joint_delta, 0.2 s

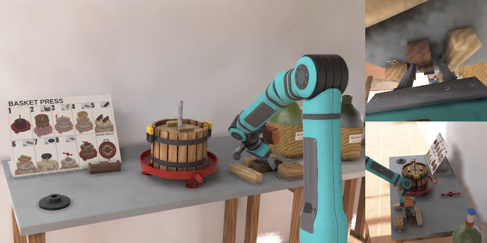R joints 17 6 118 -50 56 106, 615 -321 29, -5 -65 -76, 100 -6 0, 54. Base. Camera -639 972 660, 80 -55 -26, -56 -83 4

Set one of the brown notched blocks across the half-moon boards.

R500500500501501499460 B500500500
